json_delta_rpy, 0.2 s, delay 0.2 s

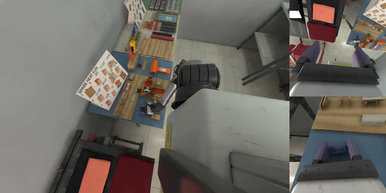R 234 -251 873, 85 15 -51, 18 -98 1, 51. L 454 118 1521, 0 0 -100, 0 -100 0, 94. Base. Head -80 69. Camera 170 -55 1711, 6 -36 -93, -98 -17 0

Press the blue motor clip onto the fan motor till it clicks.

{"right": {"position": {"x": 2.8, "y": -1.0, "z": 13.9}, "rotation": {"roll": 7.3, "pitch": 3.3, "yaw": -5.5}, "grip": 0.44}}
